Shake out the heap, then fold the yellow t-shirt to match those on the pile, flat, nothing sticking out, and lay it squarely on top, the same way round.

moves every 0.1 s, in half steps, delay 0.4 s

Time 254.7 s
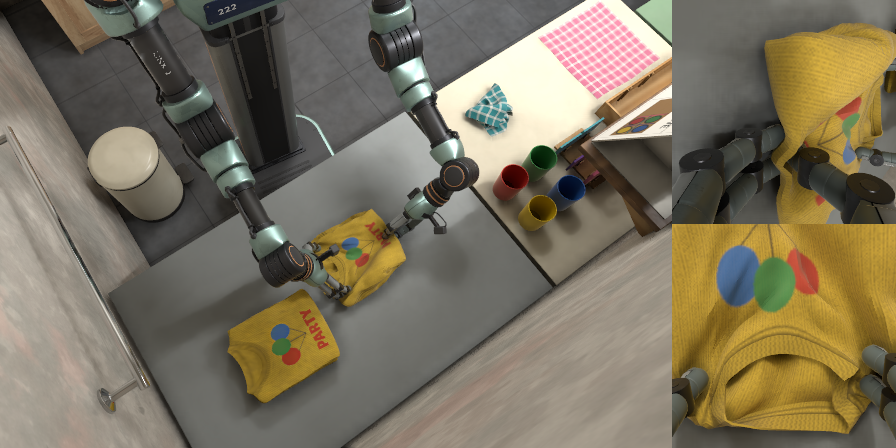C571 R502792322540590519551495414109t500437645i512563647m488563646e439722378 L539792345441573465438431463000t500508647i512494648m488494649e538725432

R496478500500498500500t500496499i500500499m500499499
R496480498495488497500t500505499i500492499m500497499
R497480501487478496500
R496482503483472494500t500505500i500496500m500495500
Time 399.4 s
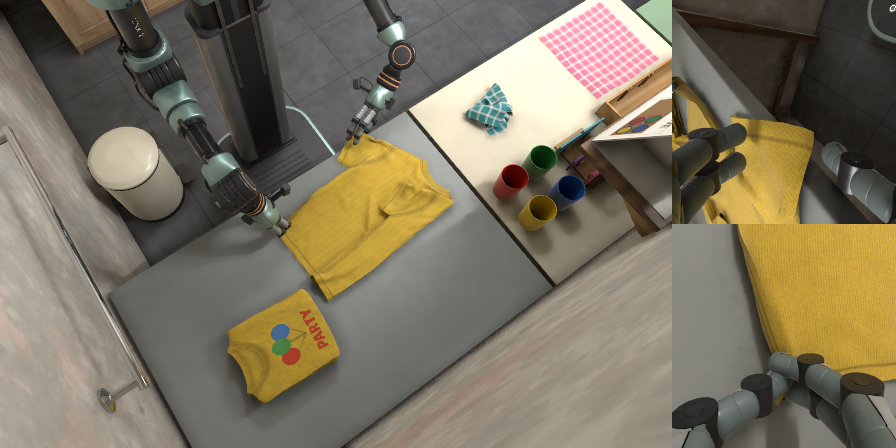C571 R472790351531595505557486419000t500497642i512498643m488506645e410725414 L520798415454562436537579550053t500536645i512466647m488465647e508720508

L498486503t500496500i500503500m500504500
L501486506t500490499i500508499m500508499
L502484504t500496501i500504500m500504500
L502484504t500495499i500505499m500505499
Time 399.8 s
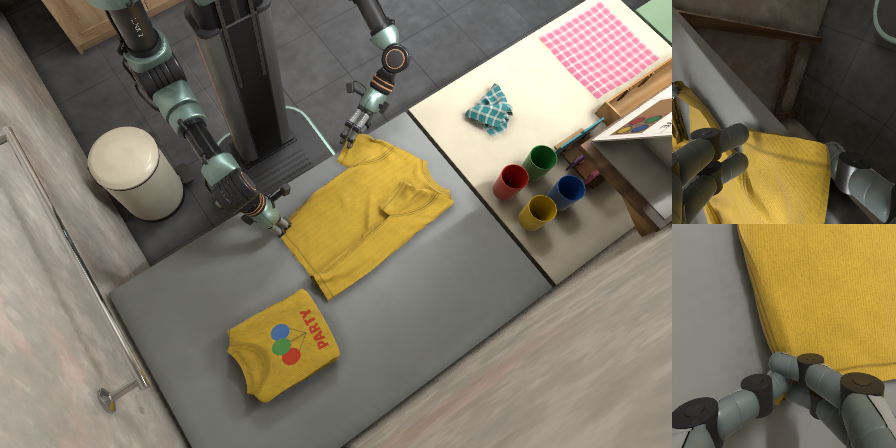C571 R472790351531595505557486419000t500497642i512498643m488506645e410725414 L516797412454562436536579550049t500533645i512468647m488467647e505720506

L502484504t500499501i500502501m500502501
L501484503t500495499i500503500m500503500
L502486501t500488497i500508498m500509498
L504488501t500496500i500504500m500505500
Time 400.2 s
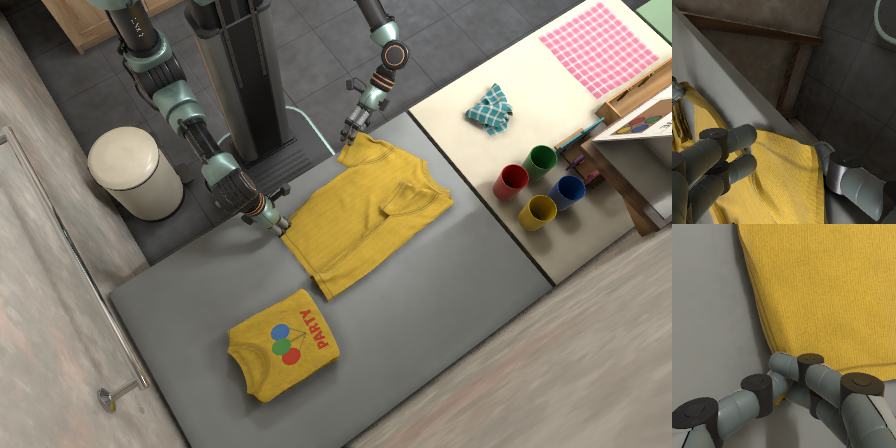C571 R472790351531595505557486419000t500497642i512498643m488506645e410725414 L516794413454562436537579550035t500526645i512474646m488474646e505719508

L506492499i500503501
L506496499t500500501i500501501m500501501
L507498497t500500501m500502500
L506500499t500498499i500502499m500503499
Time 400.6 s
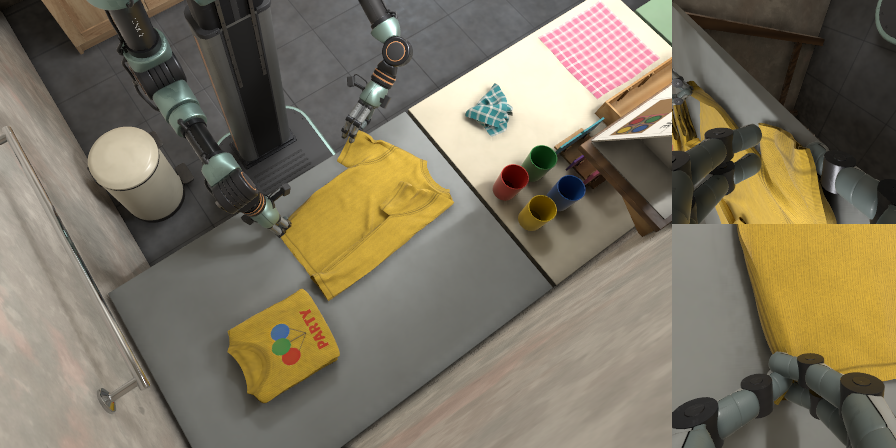C571 R472790351531595505557486419000t500497642i512498643m488506645e410725414 L517791413454562436537579550026t500521644i512478646m488478646e505719509

L503502499t500490497i500508498m500508498
L503504502t500497501i500504501m500504501
L502504504t500499502i500503501m500503501
L502504504t500500502i500502501m500503501
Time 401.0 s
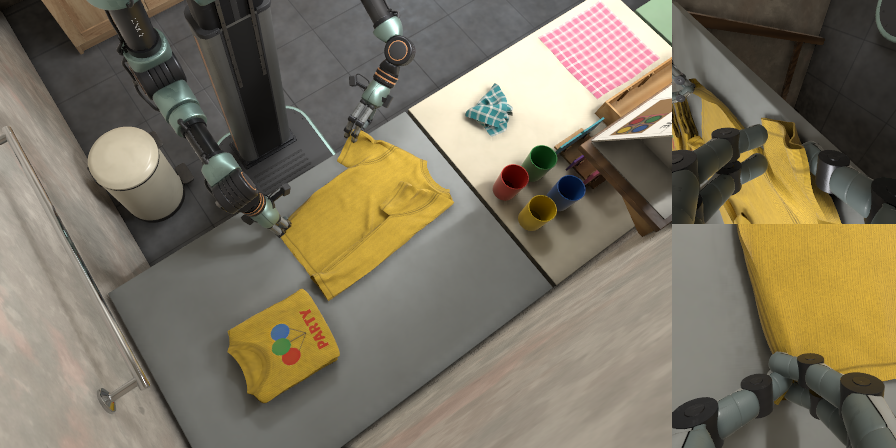C571 R472790351531595505557486419000t500497642i512498643m488506645e410725414 L518791413454562436537579550021t500519645i512481646m488481646e506719509

L499504504t500496501i500505500m500505500
L501504503t500495500i500505500m500505500
L501502503t500495500i500505500m500505500
Lt500495500i500505500m500505500
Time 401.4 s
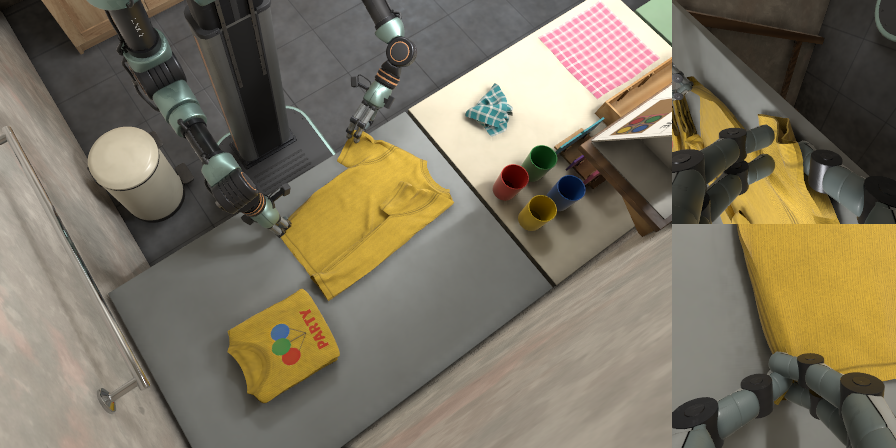C571 R472790351531595505557486419000t500497642i512498643m488506645e410725414 L519791413454562436537579550012t500515645i512485646m488486646e507719509

Lt500495500i500505500m500505500
Lt500495500i500505500m500505500
Lt500494500i500506500m500506500
Lt500497499i500507499m500506499
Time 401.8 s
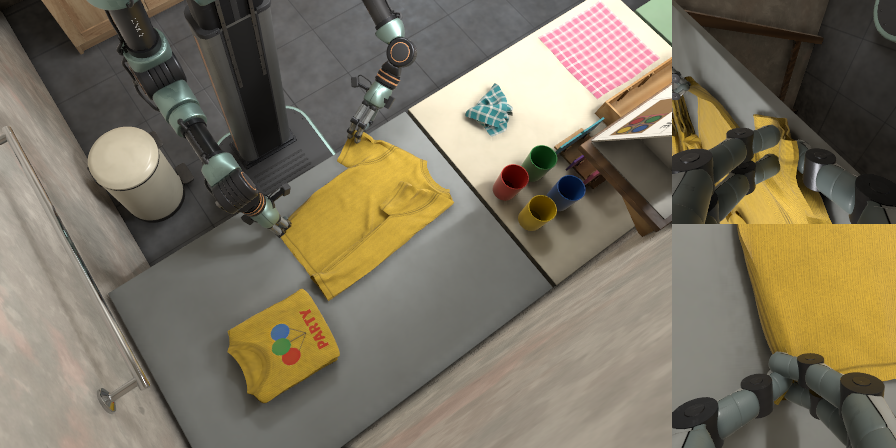C571 R472790351531595505557486419000t500497642i512498643m488506645e410725414 L520792413454562436537579550003t500510646i512490647m488491647e507719509

Lt500493497i500506498m500506498
L499496502502498501500t500482491i500514493m500514493
L500486500507488507500t500473485i500520489m500521489
R500496500502500501500 L499476497513478513500t500471482i500522488m500523487
R500494500 L502470494516472515500
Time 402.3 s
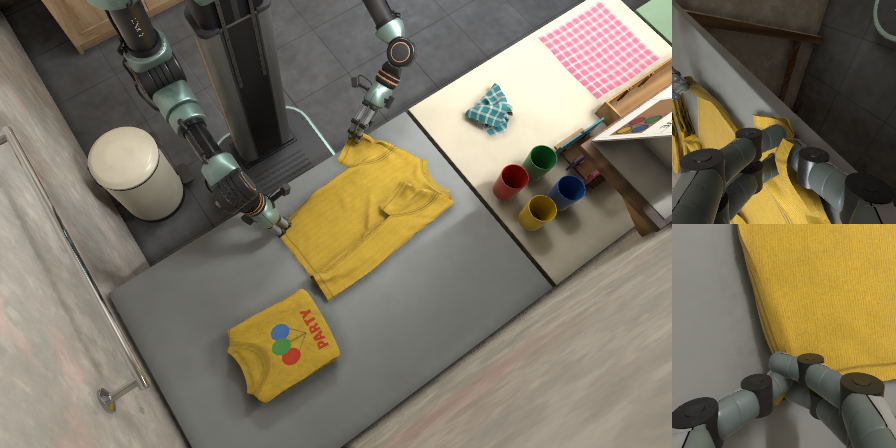C571 R472790351531595505557486419000t500497642i512498643m488506645e410725414 L520792413454562436537579550000t500508647i512494648m488495648e507719509

L503472492516472515500
R500496500502498501500 L504472491518472517500
R501496498 L504472491518472517500
R502494497 L507470490518470517500
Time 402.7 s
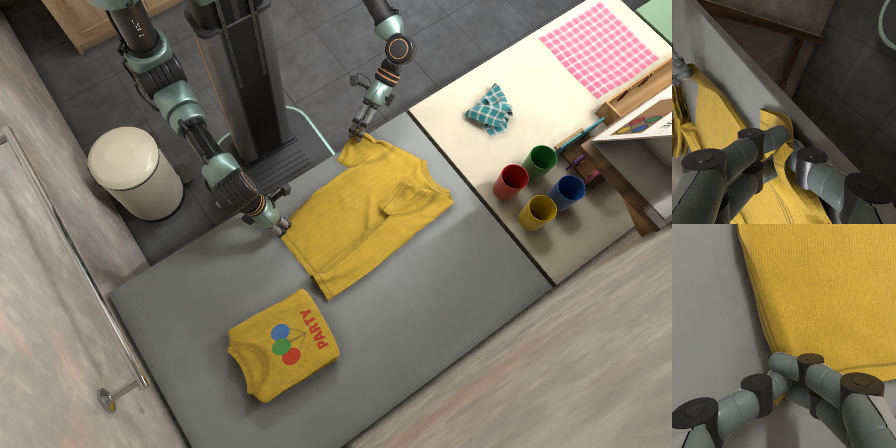C571 R472790351531595505557486419000t500497642i512498643m488506645e410725414 L520789413456563436526577558000t500506646i512496647m488495648e506718510

R502494497501500503500 L508470488518472517500
R502492497 L510470485517474521500
R503492495503498502500 L511470483520478525500
R504492493503498502500 L515470481519480526500
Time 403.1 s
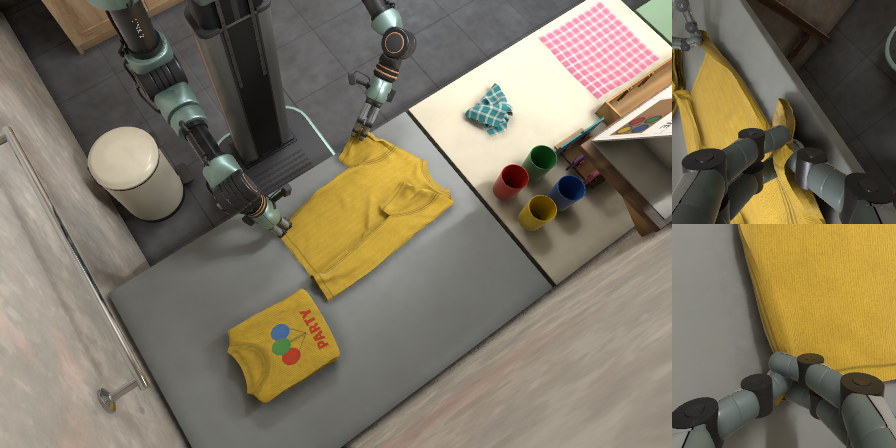C571 R473789351530595507558488419000t500497642i512498643m488506645e411725413 L521784411462567436505571571000t500506646i512496647m488495648e504717511

R505492492505498503500 L516468479519482526500
R504492493 L517470478520482528500t500473483
R505490492503500502500 L518472476520482528500
R505490492502500504500 L518476476520482528500
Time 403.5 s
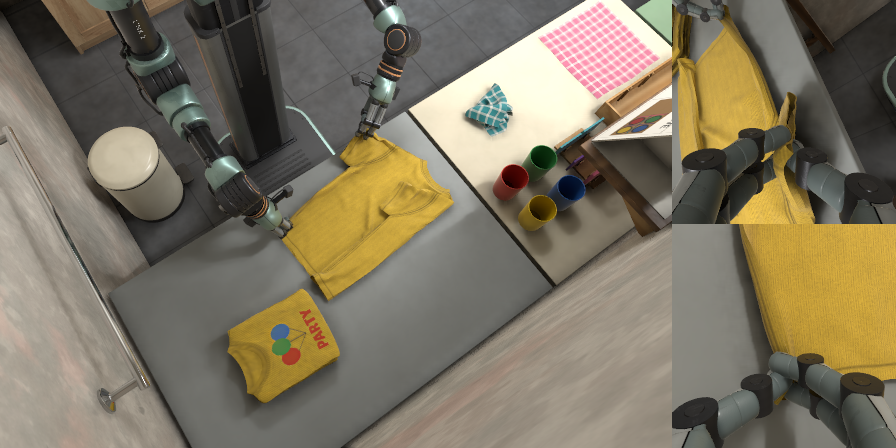C571 R473788350528595508558490419000t500497642i512498643m488506645e412725411 L523778408463570439482559578000t500506646i512496647m488496648e504718510

R505490492504498505500 L518478476517482528500
R505494492505498503500 L521482475517486525500
R505494492505498503500 L521484475513492523500
R505494492503498502500 L520486473513496523500
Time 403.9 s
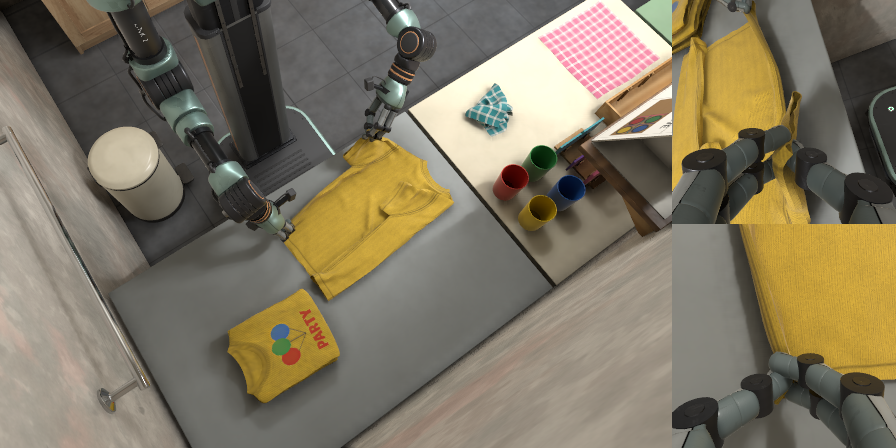C571 R475786348527596511559493419000t500497642i512498643m488506645e414725408 L527772403457570443461542582000t500506646i512496647m488496648e510721504

R507494490503498502500 L521488471512496522500
R507496490505498503500t500517490 L523490472513496520500
R507496490505498503500 L523492472513496520500
R508496491505498503500 L521492471513496520500
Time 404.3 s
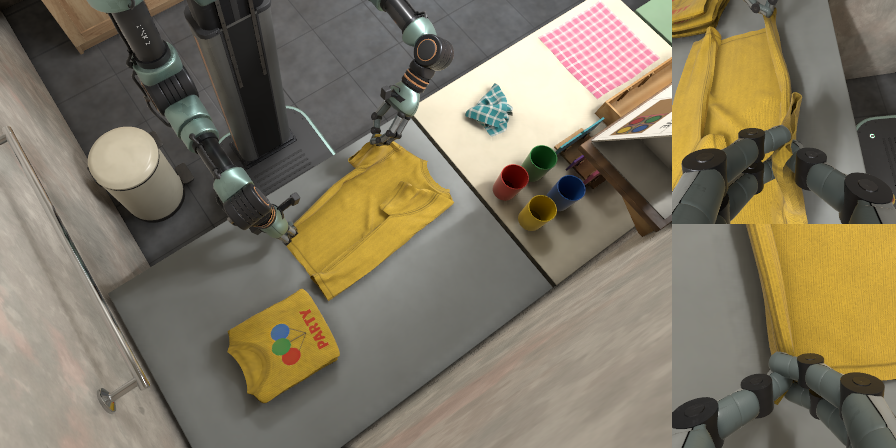C571 R476785346524596514560497420000t500497642i512498643m488506645e418725404 L531769398449568447448525582000t500505646i512496647m488496648e518723497

R508496491505498503500 L523494469513494520500
R507498490504498505500 L521498471513488516500
R507498490504498505500 L521502471516484508500
R505500492505498503500 L520504473517482504500
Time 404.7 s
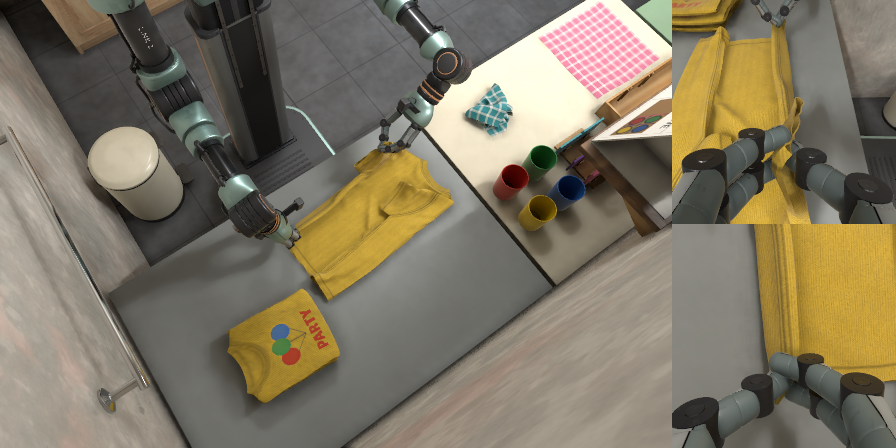C571 R477785344521596518561501421000t500497642i512498643m488506645e420724400 L536767391440564452443508582000t500505646i512496647m488496648e525724487

R507500490505498503500 L520504473517482504500
R507502490505498503500 L520508473517480504500
R508500491505498503500 L520510473515480503500
R507502493507498504500m500482492 L519510474515482503500
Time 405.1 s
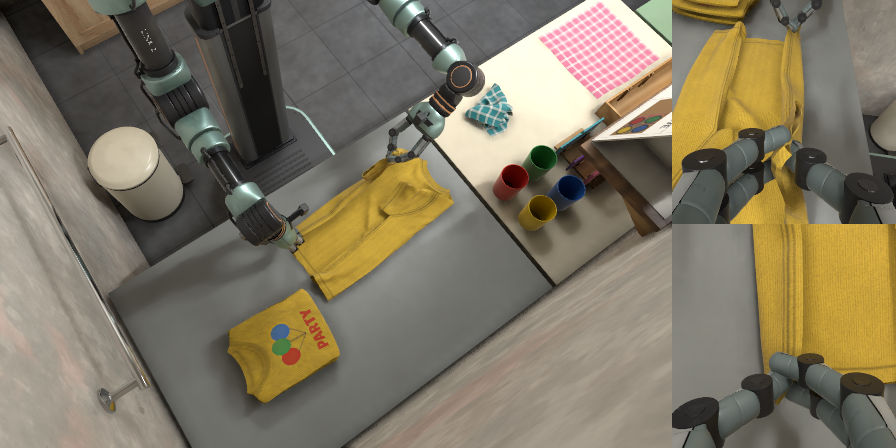C571 R479785342518596521562506422000t500497642i512498643m488506645e424723396 L540767385438563454436494577000t500505646i512496647m488496648e530723478

R506502494506498506500 L516510475517482504500
R504502493504500505500 L515512477517480507500
R504504493503500502500 L516512479519480508500
R504504493503498502500 L515514481521482509500
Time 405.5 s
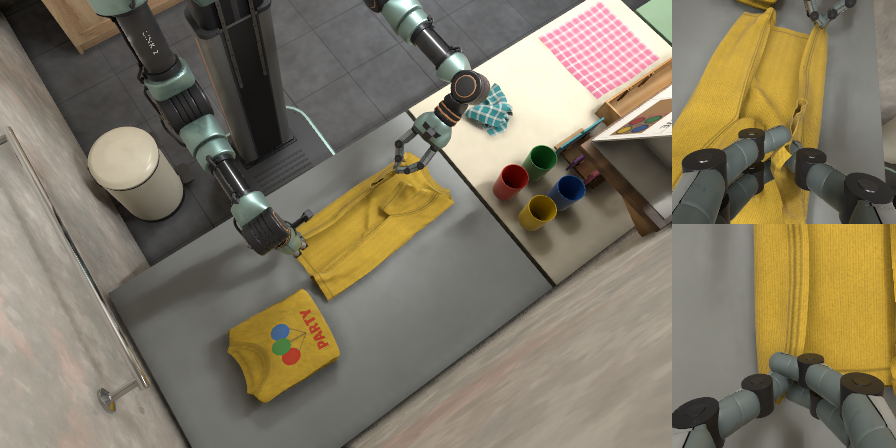C571 R481785340515595526563511423000t500497642i512498643m488507645e427721391 L545770379443567453427484566000t500505646i512496647m488496648e532722472

R504504493505498503500 L515516481519482508500
R504504493505498503500 L515520481519480508500
R503506495505498503500 L514520483521480509500
R502506497504498505500 L513518484521482509500
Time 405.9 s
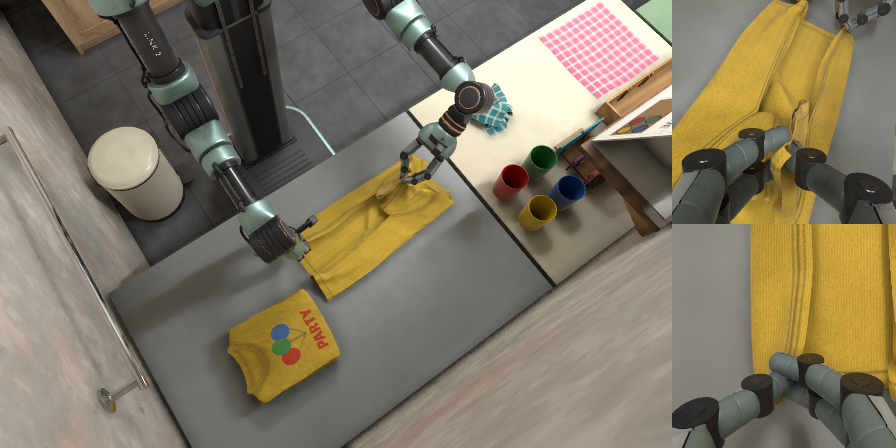C571 R482786338512595529563515424000t500497642i512498643m488506646e430719387 L549772374445570455420472553000t500505646i512496647m488496647e533721466

R502506497 L512520486518482509500
R502506497503498502500 L510520488516482508500
R502504497503498502500 L508520491513482509500
R502504497 L507518490512482508500
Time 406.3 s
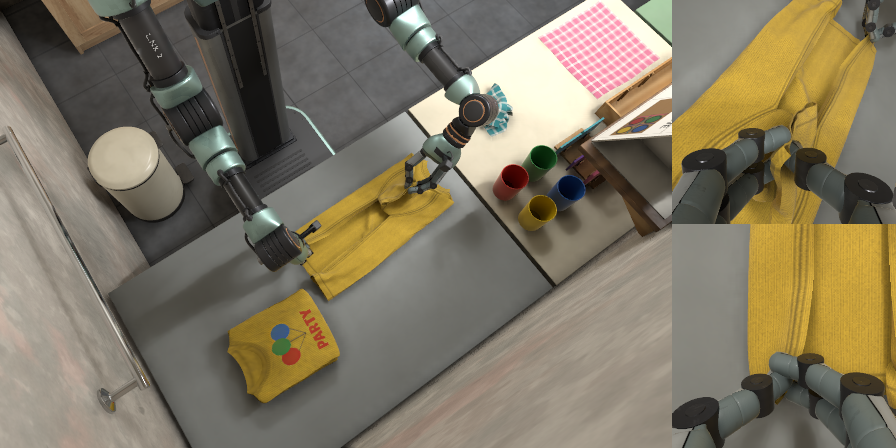C571 R483788337509594533564520426000t500497642i512498643m488506646e433717383 L552777370447573458416460537000t500505646i512496647m488496647e536719459

R501506498502500501500 L505518492511484509500
R501506498503500502500 L508518491511484509500
R501504498 L507518493512484508500
R501504498503498502500 L506518494512484508500
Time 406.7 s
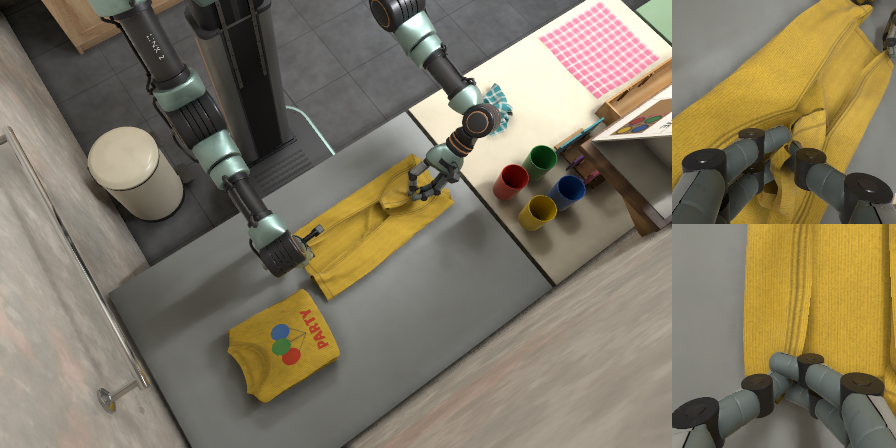C571 R483789336507593535564523427000t500497642i512498643m488506646e436714380 L554782367447574459415452522000t500505646i512496647m488496647e538716453

R500504500 L503516495510486507500
R500502500 L503512499507490504500
hold
L498498503
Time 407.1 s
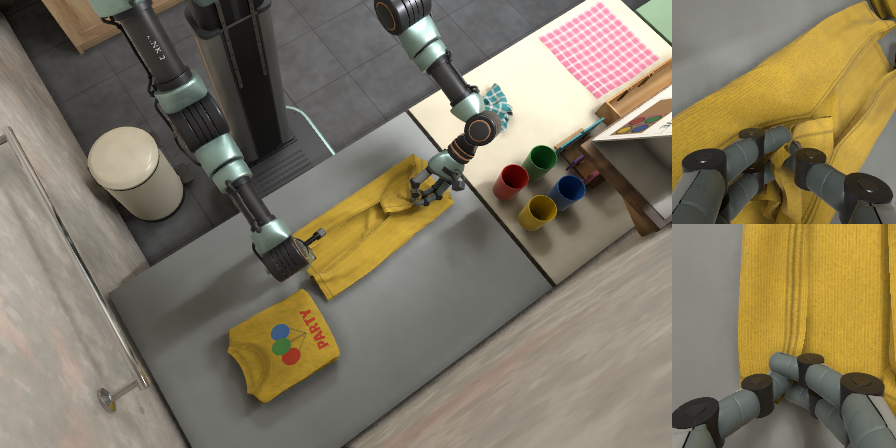C571 R484791335506593537564525427000t500497642i512498643m488506646e438713377 L555786365447574459417445508000t500505646i512496647m488496647e541714449

hold
hold
hold
hold
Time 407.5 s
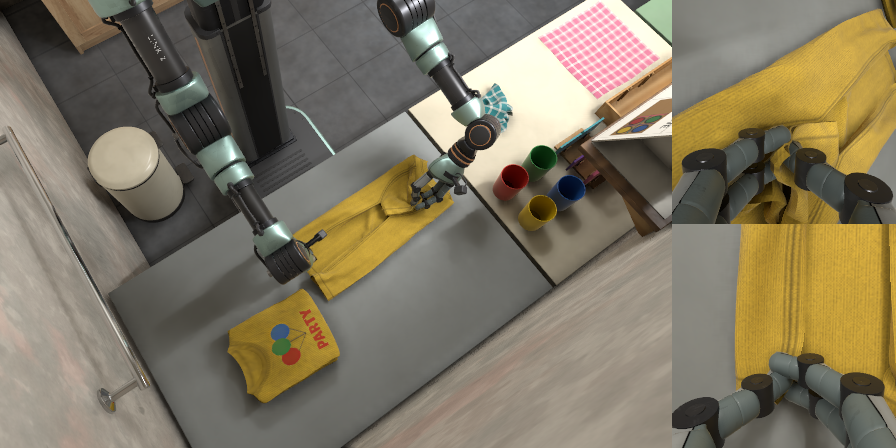C571 R484792335505592538565526428000t500497642i512498643m488506646e439711375 L556788365447574459418443501000t500505646i512496647m488496647e542712446

L497496501
hold
hold
L498498503
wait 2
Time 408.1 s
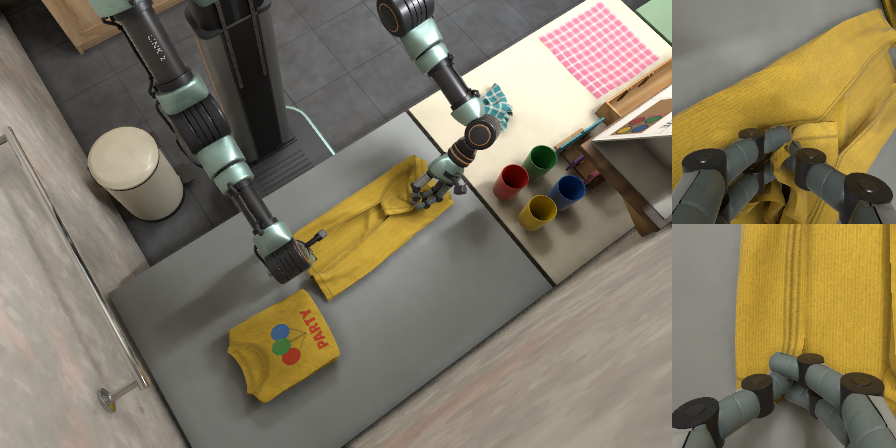C571 R484792335505592538565526428000t500497642i512498643m488506646e439711375 L556788365447574459418443501000t500505646i512496647m488496647e542712446

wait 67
R502496497
R504492493
R507492490 L497498501
R505494492
R505496492
R504498493 L499500502
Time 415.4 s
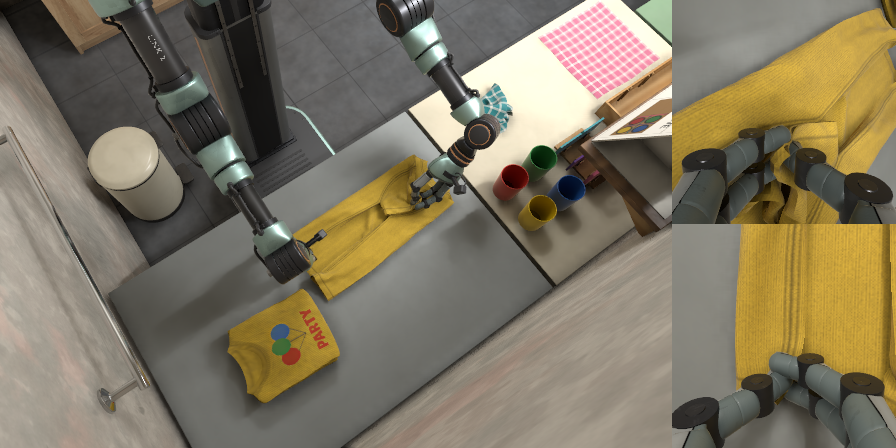C571 R484791335505592538565526428000t500497642i512498643m488506646e439711375 L556788365447574459418443501000t500505646i512496647m488496647e542712447

R504498493
R503500495 L498498499
R504502498
R504504498 L497498501
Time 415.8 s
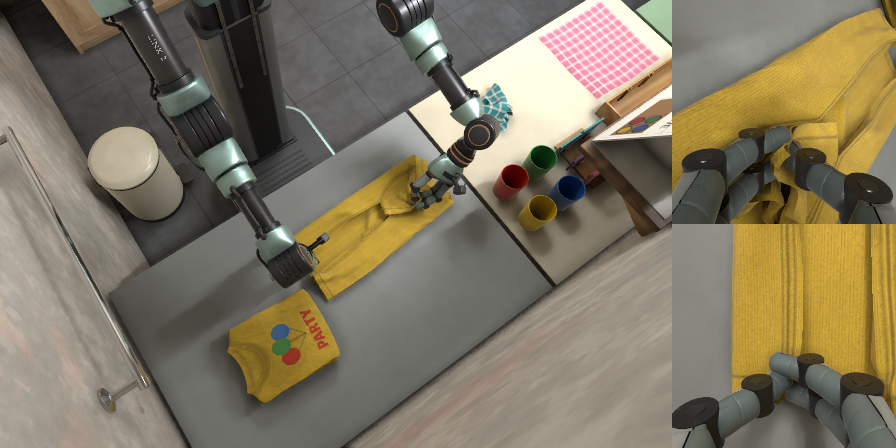C571 R486791332505592538565526428000t500497642i512498643m488506646e441709372 L556788365447574459418443501000t500505646i512496647m488496647e542712447

hold
hold
hold
hold
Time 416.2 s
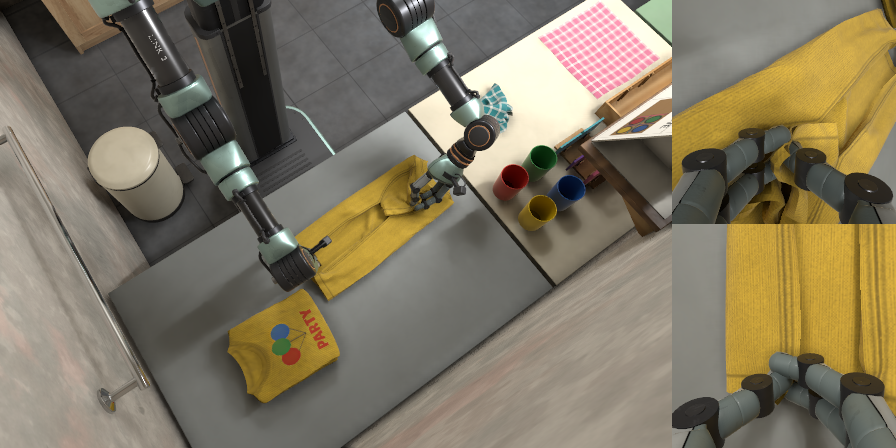C571 R487791331505592538565526428000t500497642i512498643m488506646e443706370 L556788364447574459418443501000t500505646i512496647m488496647e542712446

hold
L499498502
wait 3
R501498498t500516491i500491495m500483492 L499496502t500475485i500519490m500521489
R502498497t500509495i500498498m500490495 L499494502t500483490i500513493m500514492
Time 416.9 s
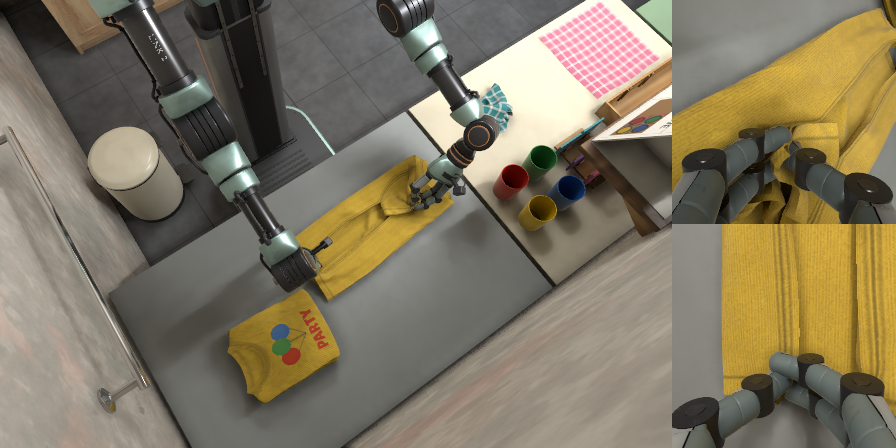C571 R487792331505592538565526428000t500497642i512498643m488506646e443705369 L556788364447574459418443501000t500505646i512496647m488496647e542712446

R503496495t500492501i500512502m500504499 L502492504t500502497i500496498m500497497
R502494497t500490503i500513504m500505501 L504490505t500514500i500486500m500486499
R503494495t500481504i500518504m500514501 L506490506t500516500i500484500m500484499
R501494496 L508490505499500502500t500514501i500486501m500486501
R501490496t500492501m500508501 L514488507t500505500i500495500m500494500
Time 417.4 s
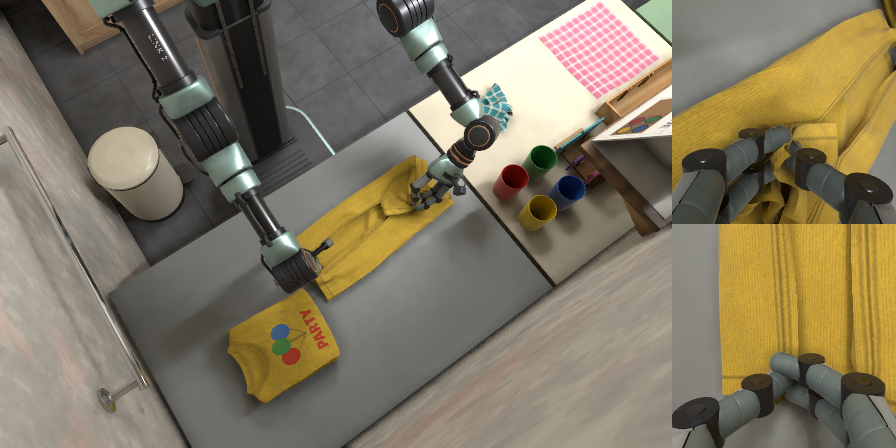C571 R488792330505592538565526428000t500497642i512500643m488506646e444704368 L556788364447574459418443501000t500505646i512496647m488496647e542712446

R498486496m500503500 L518486509m500499500
R499482497 L519486510t500498500i500502500m500501500
R498480499t500497500i500504500m500503500 L517484511501502498500t500504500i500496500m500496500
R499478502497502498500i500505500m500504500 L514480512499506494500i500496500
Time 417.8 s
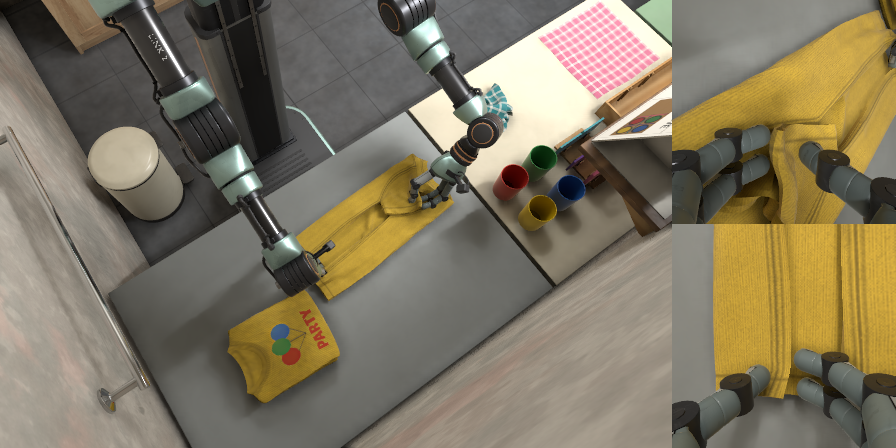C571 R489791328505593538565526428020t500480646i512517647m488518646e445702366 L558786365447574459418442501022t500520645i512481646m488481646e542712447

R496476502493504493500t500497500 L512480510497510491500
R494474506492504490500 L511478512496512488500t500501500
R496472507492504490500 L510474511496514488500
R497472508492504490500 L510472511498514489500
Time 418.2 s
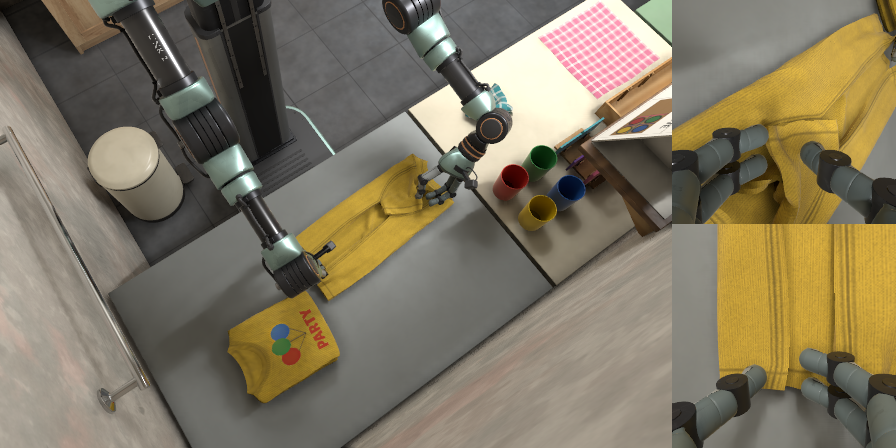C571 R489788327505593537565526428025t500478646i512520647m488520647e445702366 L562784367447574460418443502025t500522645i512480646m488479646e545711448

R497470508492504490500 L511470509498514489500
R495466508492504490500 L510468507496514488500
R495466508492504490500 L507468507496514488500
R496478507494502494500 L501478506
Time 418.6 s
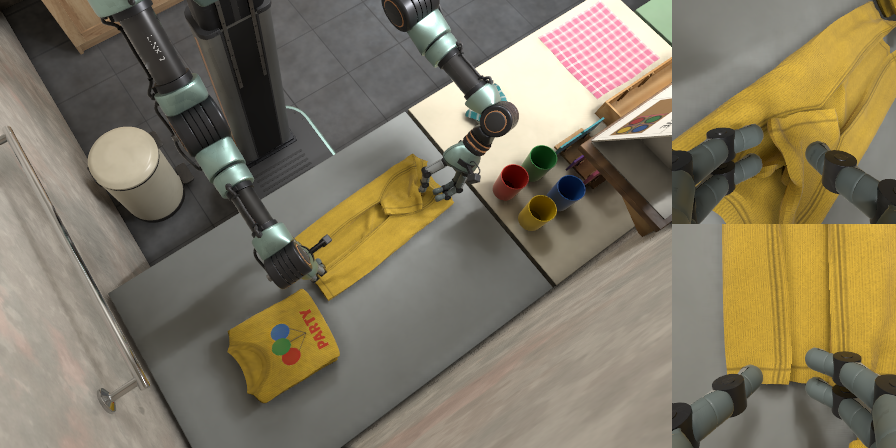C571 R489783328512594532564517425030t500476646i512523647m488523647e439710373 L564779369450578462414450511030t500524645i512477646m488477646e545713450

hold
R499498502
hold
hold
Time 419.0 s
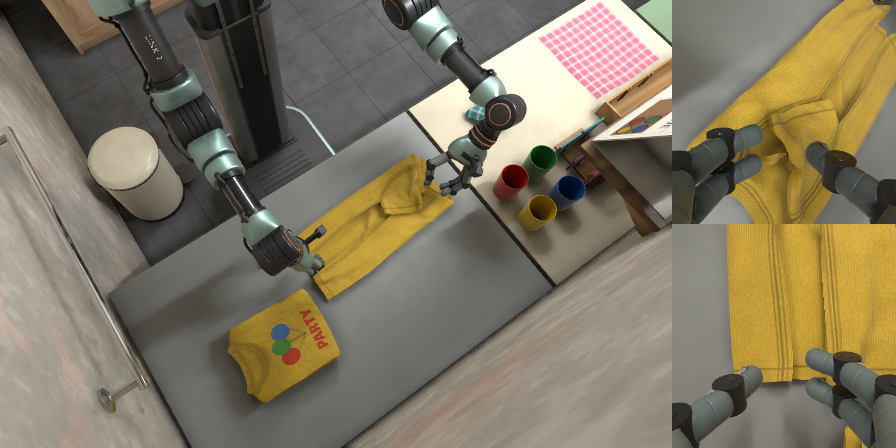C571 R488777329519595526562509422030t500476646i512523647m488523647e434715380 L566774370453581465412457520030t500524645i512477646m488477646e545713452

L499496502
hold
L499496502
hold
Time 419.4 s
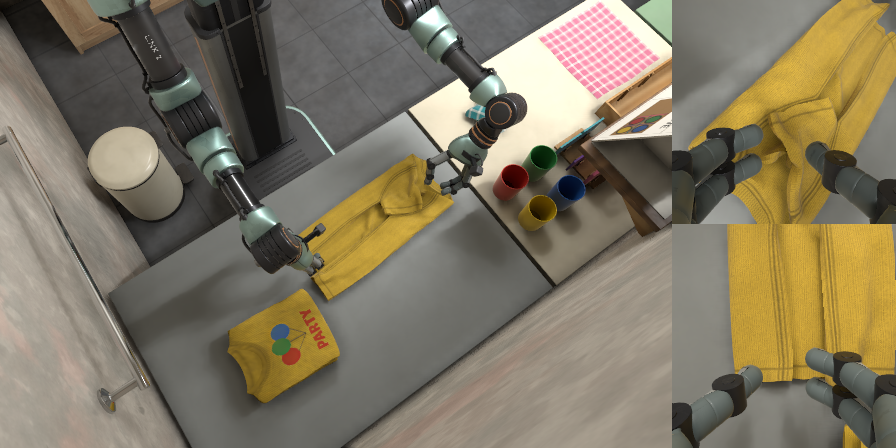C571 R488777329519595525563508422030t500476646i512523647m488523647e433716381 L566774370452581465412457520030t500524645i512477646m488477646e545713452

hold
E507500
E526498
R499498502 E555496
E589493
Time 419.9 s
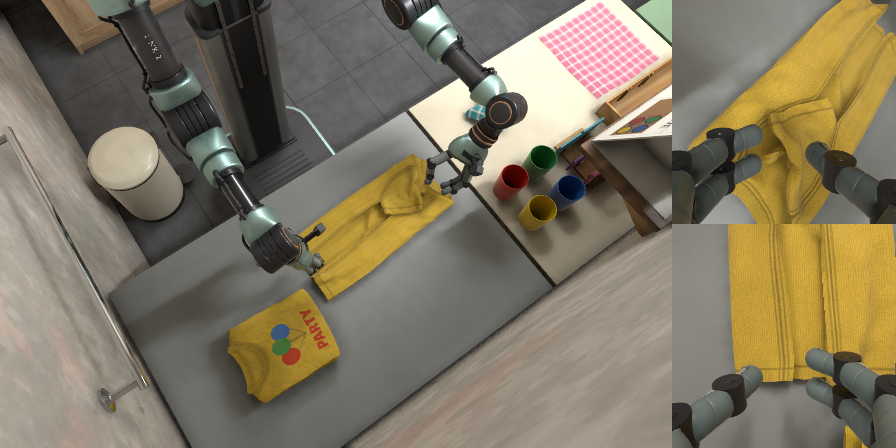C571 R488777329519595525563508422030t500476646i512523647m488523647e433716381 L566773370452581465412457520030t500524645i512477646m488477646e545713452

E619491
E643489
E657488
E661488
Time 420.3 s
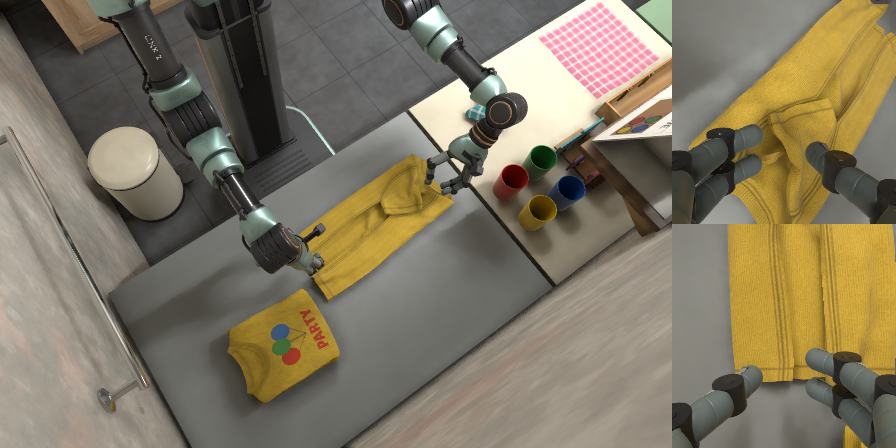C571 R488777329519595525563508422030t500476646i512523647m488523647e433716381 L566773370452581465412457520030t500524645i512477646m488477646e545713452

E653489
E636490
E609492
E575495
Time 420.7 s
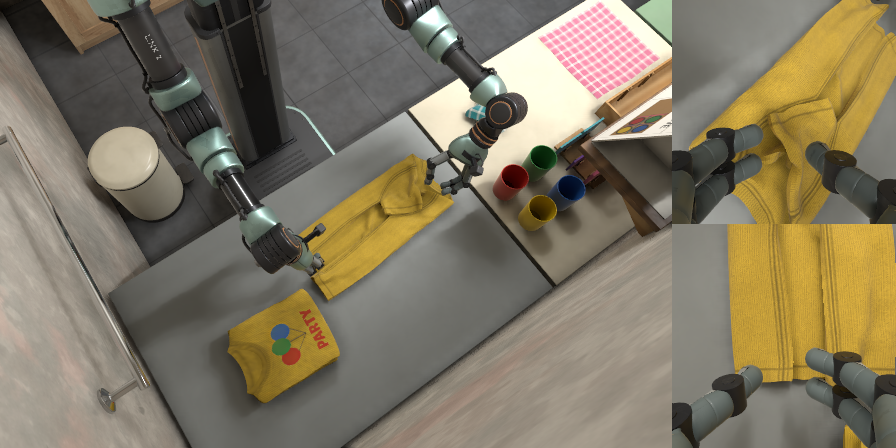C571 R488777329519595525563508422030t500476646i512523647m488523647e433716381 L566773370452581465412457520030t500524645i512477646m488477646e545713452

hold
hold
hold
hold
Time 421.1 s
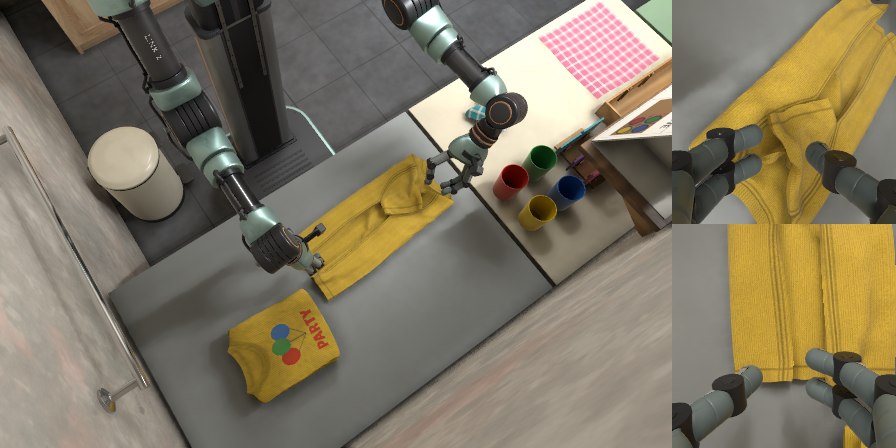C571 R488777329519595525563508422030t500476646i512523647m488523647e433716381 L566773370452581465412457520030t500524645i512477646m488477646e545713452

hold
hold
hold
E495500
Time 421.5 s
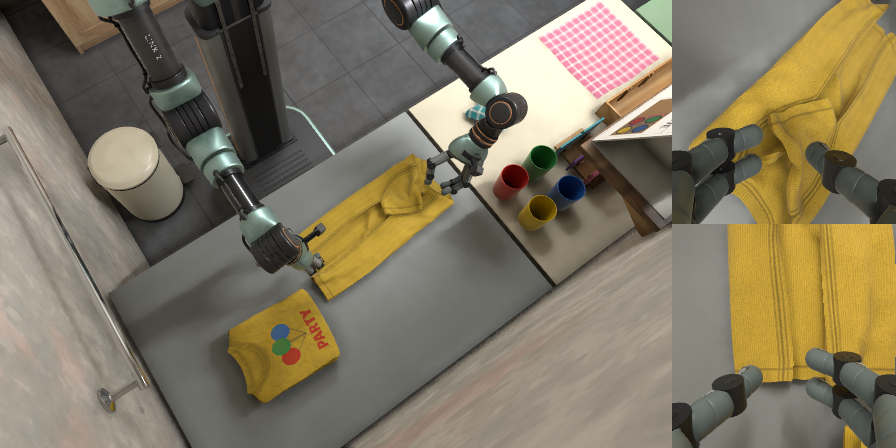C571 R488777329519595525563508422030t500476646i512523647m488523647e433716381 L566773370452581465412457520030t500524645i512477646m488477646e545713452

E477501
E448503
E414506
E383509
E359511
E345512
E339512
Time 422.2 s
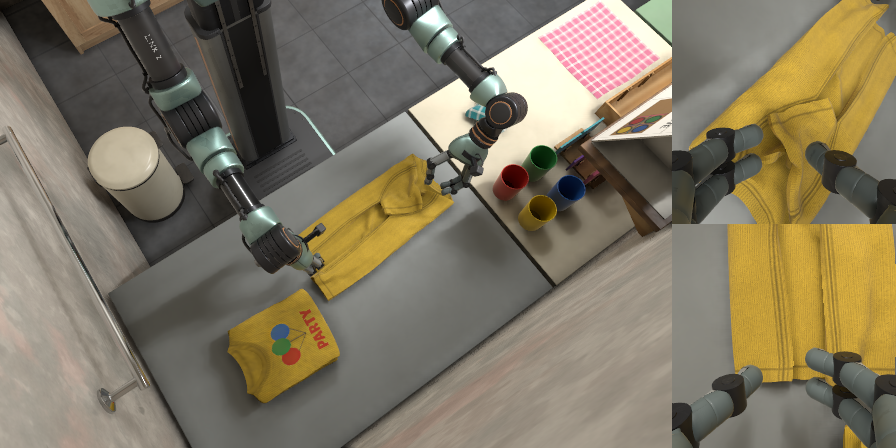C571 R488777329519595525563508422030t500476646i512523647m488523647e433716381 L566773370452581465412457520030t500524645i512477646m488477646e545713452

E344511
E361510
E387508
E420506
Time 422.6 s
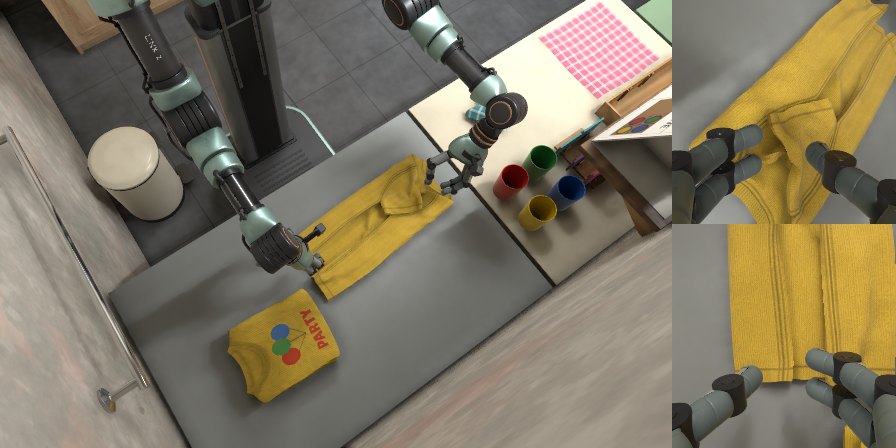C571 R488777329519595525563508422030t500476646i512523647m488523647e433716381 L566773370452581465412457520030t500524645i512477646m488477646e545713452

hold
hold
hold
hold
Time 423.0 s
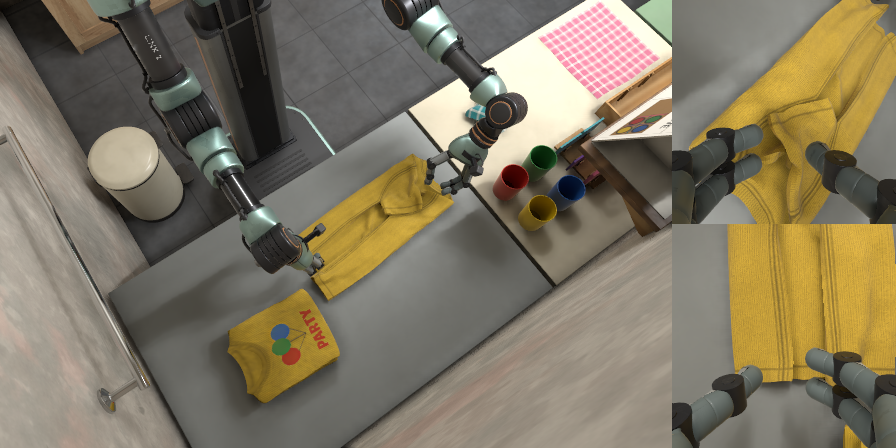C571 R488777329519595525563508422030t500476646i512523647m488523647e433716381 L566773370452581465412457520030t500524645i512477646m488477646e545713452

hold
hold
hold
R503498499499496497500t500494500i500506500m500506500 L501496498493524488500t500504500i500496500m500496500
